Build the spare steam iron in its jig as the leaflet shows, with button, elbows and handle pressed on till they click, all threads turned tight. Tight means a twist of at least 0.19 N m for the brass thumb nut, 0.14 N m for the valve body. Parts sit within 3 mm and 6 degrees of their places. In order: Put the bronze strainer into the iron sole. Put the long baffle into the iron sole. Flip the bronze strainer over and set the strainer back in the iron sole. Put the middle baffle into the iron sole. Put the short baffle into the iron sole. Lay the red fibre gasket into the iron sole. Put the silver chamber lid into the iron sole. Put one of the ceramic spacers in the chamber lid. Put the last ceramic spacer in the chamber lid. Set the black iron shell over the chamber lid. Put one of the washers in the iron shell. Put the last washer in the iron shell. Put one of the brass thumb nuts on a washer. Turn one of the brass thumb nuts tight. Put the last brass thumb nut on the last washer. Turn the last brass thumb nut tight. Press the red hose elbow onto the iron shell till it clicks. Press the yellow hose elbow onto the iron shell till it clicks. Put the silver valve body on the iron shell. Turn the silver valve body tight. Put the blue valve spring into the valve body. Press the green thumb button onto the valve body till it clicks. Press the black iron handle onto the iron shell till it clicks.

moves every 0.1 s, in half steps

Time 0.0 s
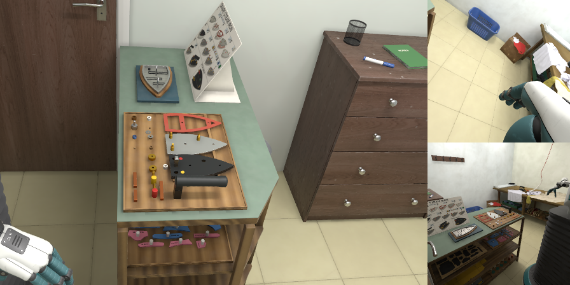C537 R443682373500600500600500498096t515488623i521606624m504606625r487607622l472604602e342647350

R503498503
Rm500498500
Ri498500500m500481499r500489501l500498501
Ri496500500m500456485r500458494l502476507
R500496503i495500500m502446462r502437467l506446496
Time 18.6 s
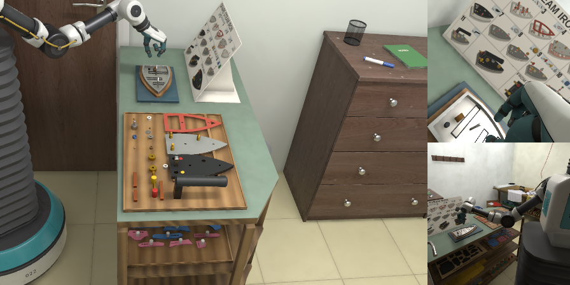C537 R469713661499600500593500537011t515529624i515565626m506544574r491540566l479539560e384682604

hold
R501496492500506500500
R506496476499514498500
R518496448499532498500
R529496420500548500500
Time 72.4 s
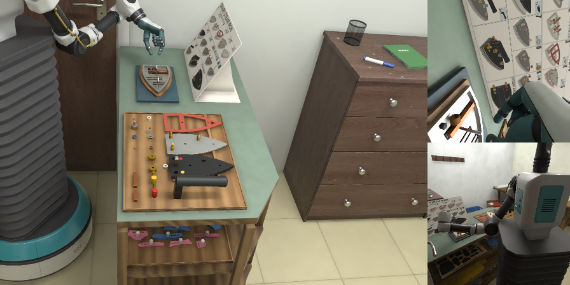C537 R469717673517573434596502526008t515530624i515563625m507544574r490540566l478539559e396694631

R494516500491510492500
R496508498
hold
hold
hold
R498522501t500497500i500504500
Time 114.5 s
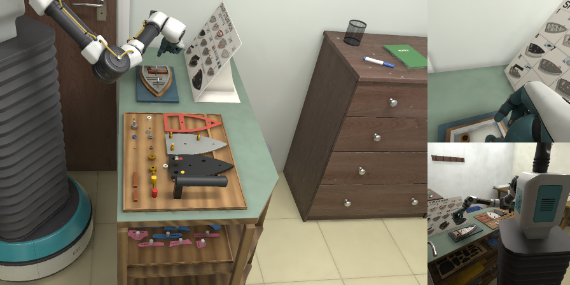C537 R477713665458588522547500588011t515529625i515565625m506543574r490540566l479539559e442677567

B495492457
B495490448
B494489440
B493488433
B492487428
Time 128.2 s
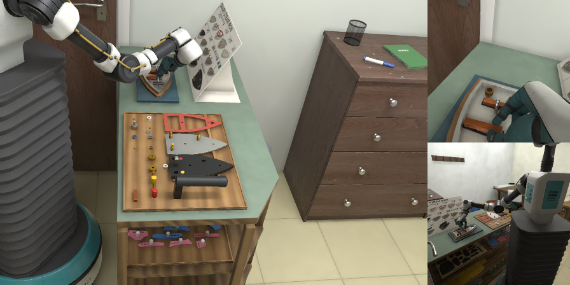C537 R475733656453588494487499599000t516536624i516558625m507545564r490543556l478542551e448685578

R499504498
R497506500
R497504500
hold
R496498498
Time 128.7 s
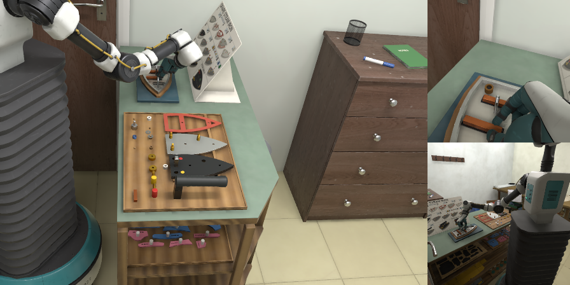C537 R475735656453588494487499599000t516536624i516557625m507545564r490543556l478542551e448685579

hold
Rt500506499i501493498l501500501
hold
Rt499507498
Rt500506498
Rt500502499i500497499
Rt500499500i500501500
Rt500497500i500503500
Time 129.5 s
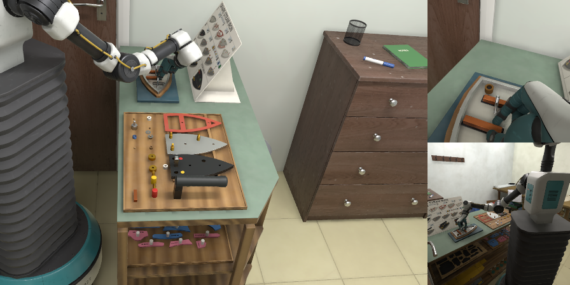C537 R475735656453588494487499599001t517536624i516559625m507545564r490543556l479542552e448685579

Rt500496500i500504500
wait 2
Rt499497500i499502500
hold
R497496500t499497501
R497492500
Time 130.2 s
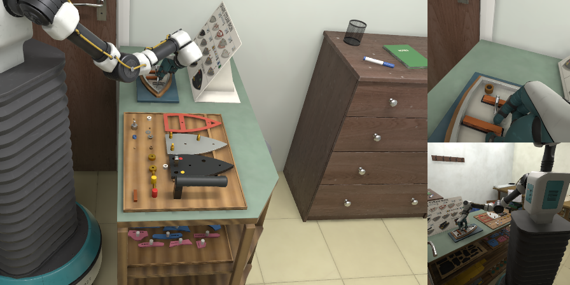C537 R475735656453588494487499599007t517532624i515562625m507545564r490543556l479542552e448685579

hold
Rm500500502r500499501l500499501
Rm500498504r500498504l500498503
Rm500498505l500499502
Rm500498505r500497504l501499506
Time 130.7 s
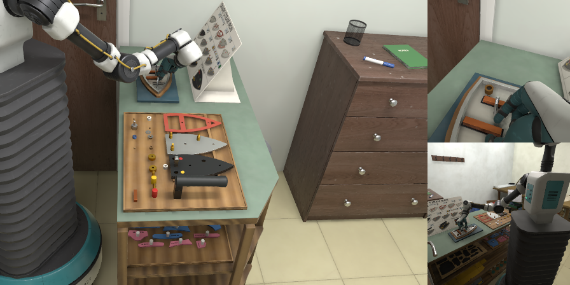C537 R475735656453588494487499599009t516530625i515563625m507543567r490541560l478540554e448685579

R499488498t499501499m500501506r500499505
R499470498
R497444500t499500500m500501503r500501503
R497414500499500498500l500500501
R501402492497504500500
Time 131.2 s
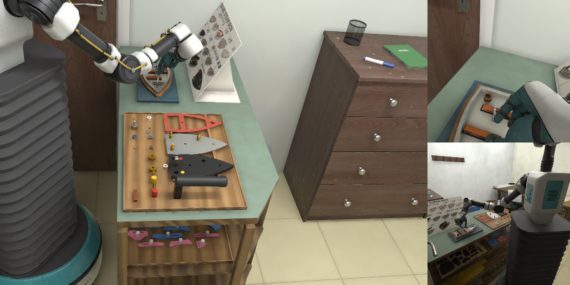C537 R475725656453588494487500599008t515530624i515563625m507543573r490540565l479540559e449685577

R505412478498512501500r500500501
R510442460498520501500
R516470442500530500500
R520488431500538500500
R519498426501540502500m499500501
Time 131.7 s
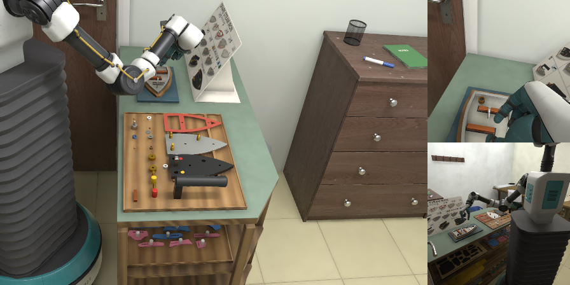C537 R479713646453588503507501600009t515530625i515563625m507543574r490540566l479539560e454687558

R519498426500540500500
R519498426500540500500
R519496426500540500500
R520496428500540500500
R515496437500536500500
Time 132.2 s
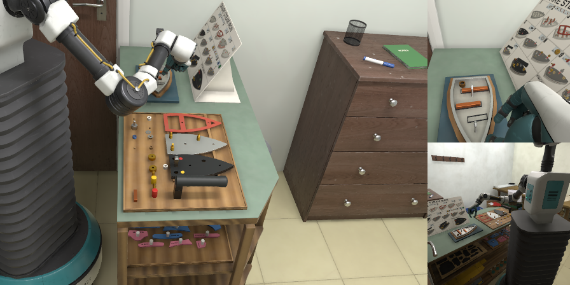C537 R484712628457588519541500591009t515530625i515563625m506543574r490540566l479539560e461677524

R511498454500526500500
R504498473501516502500
R502498490
hold
hold
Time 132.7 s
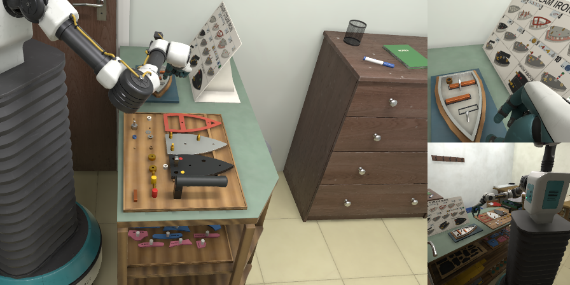C537 R486712622460588525553500585009t515530625i515563625m506543574r490540566l479539560e465664513

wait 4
R498498501
hold
hold
hold
B499500495
B498499486
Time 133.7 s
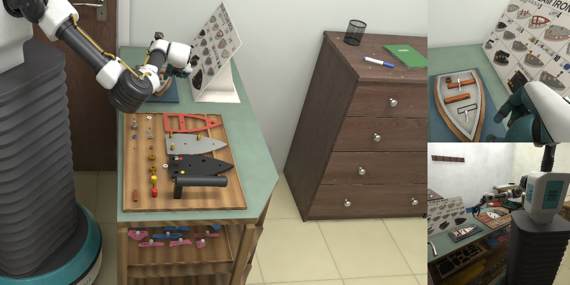C537 R487713620460588525553500585009t515530625i515563625m506543574r490540566l479539560e465664513

B496499475
R497498500 B494498464
B493498454
B491497444
B490497436
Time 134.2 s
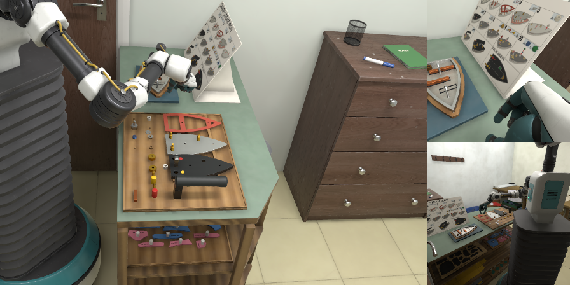C537 R493713596464588531566500575009t515530625i515563625m506543574r490540566l479539560e456665495

B489497429
B488497424
B487497421
B487497418
B487497416
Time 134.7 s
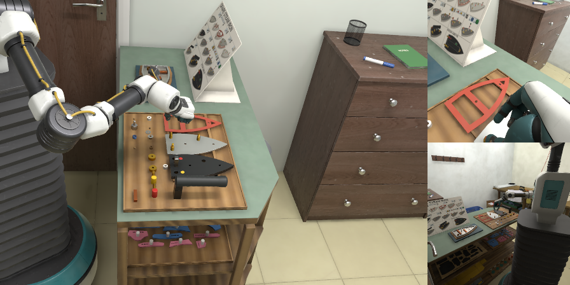C537 R495713551474588540584500554009t515530625i515563625m506543574r490540566l479539560e431665465

B487496417
B487496421
B488497425
B488497428
B490497437
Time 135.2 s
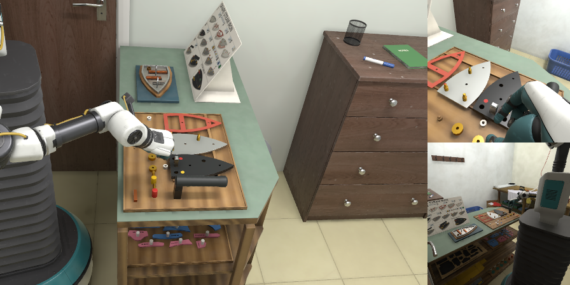C537 R484713507486588545596500529009t515530625i515563625m506543574r490540566l479539560e398665442

B491498445
B493498454
B494498464
B496499474
B498500486
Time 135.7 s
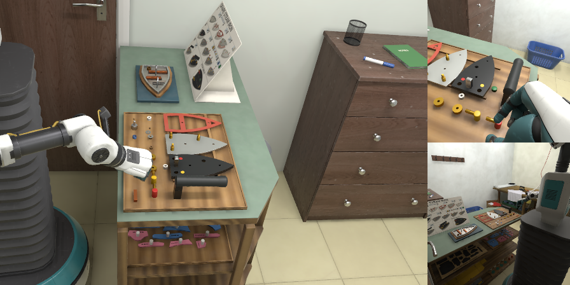C537 R474713487493588547599500515009t515530625i515563625m506543574r490540566l479539560e378665434

hold
hold
hold
hold
hold
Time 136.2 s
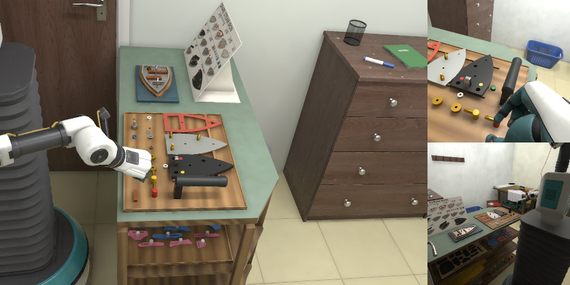C537 R474713487493588547599500515009t515530625i515563625m506543574r490540566l479539560e377665434

R500520500i500501500
R503546500
R503578500
R501594502
R500590503
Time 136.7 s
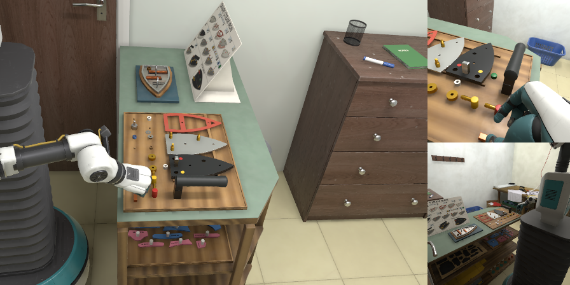C537 R474729487493588547599500515009t515530625i515564625m506543574r490540566l479539560e375679443

R500570503
R501542502
R498522501
R498510501
R498506501
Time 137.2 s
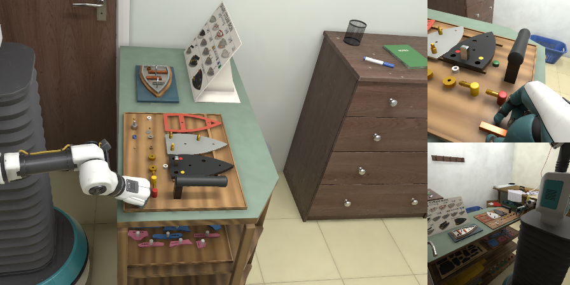C537 R474738487493588547599500515009t515530625i515564625m506543574r490540566l479539560e374686450

hold
hold
Rt500506500i500496501
hold
Rt500506500i501495500
Rt500506500i501492500
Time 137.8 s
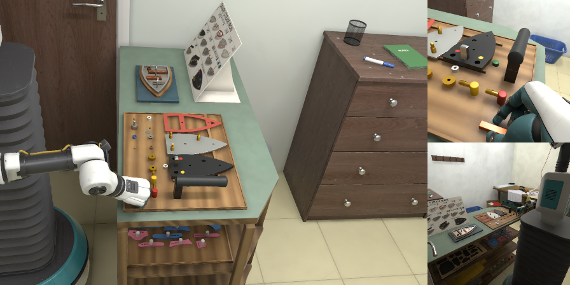C537 R474738487493588547599500515002t516535625i516560626m506543574r490540566l479539560e374686451

Rt499506500
Rt499503499i500496499
Rt500508497i501492496m500500499r500500499l500500499
Rt500513495i502487494m501500497r500500497l500500497
Rt501515494i503486494l501500497
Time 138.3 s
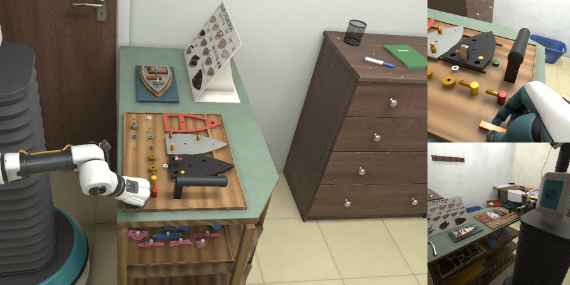C537 R474738487493588547599500515000t516536625i516557626m506543573r490540565l478540558e374686451

Rt500510497i501491497m500500497r500500497
Rt500507498i501493498m500500497r500500497l501501498
Rm500500497l500500498
Rm500500497r500500497l500500498
Rm500500497r500501498l500500498
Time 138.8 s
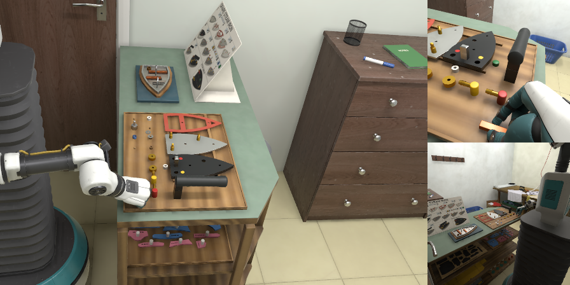C537 R474738487493588547599500515000t516537625i516558626m507544569r490540560l479540555e374686451

R500494503
R500486503m500501498r500501499l500501499
R500474503
R498462501r499501499
R498442501
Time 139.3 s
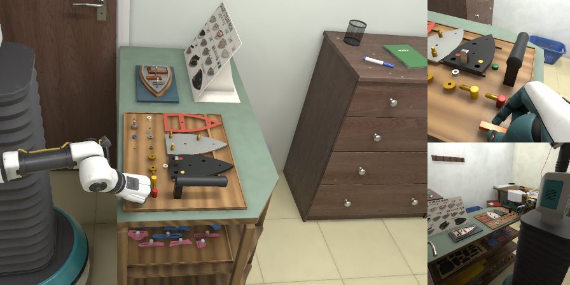C537 R474734487493588547599500515000t515536625i516558626m506545566r490541559l478541553e374684448

R498416501
R503402503500496500500
R507406505500492500500
R515432503500484500500t501509497i501491497m500500499r500501499
R527462504500474500500t501510497i502490497m500500498l500500499
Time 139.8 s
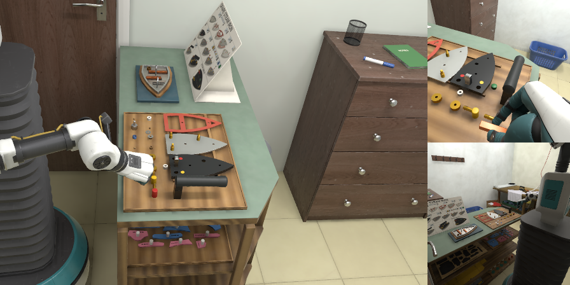C537 R475715487491588546598500520000t515536625i516557626m507545566r490542558l478541553e379670437

R535484504500466500500t501512496i502488496r500501498
R539494509500462500500t501507498i501492498l500501499
R539496509500462500500t501508497i501491497
R538496510500462500500t501510497i502489496m500500499
R531496508500468500500t501511496i502488495
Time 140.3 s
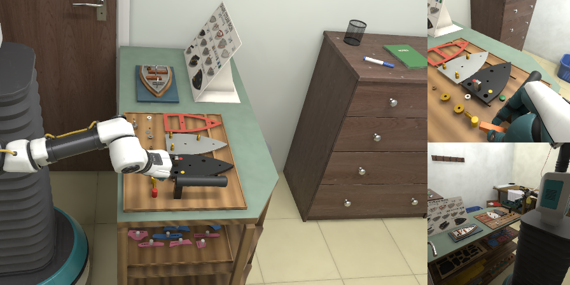C537 R484713488477588541587500549000t515536624i516557626m507545564r490543556l478542552e395678451

R521496506499476498500t501513495i502487495l501500499
R511496504499486498500t502515495i502486495
Rt501510497i501491497r500501499
Rt501507498i501493498
Rm500500501r500500501l500499501
